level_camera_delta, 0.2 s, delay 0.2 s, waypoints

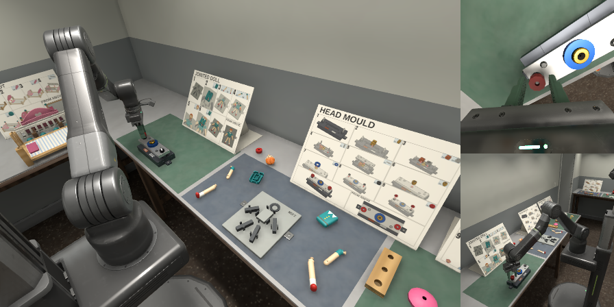R -485 602 1010, 0 100 0, 26 0 -96, 40. Base. Camera 687, -7 60 79, 99 11 0

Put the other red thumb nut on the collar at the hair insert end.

R550460490500466500510 B500500500
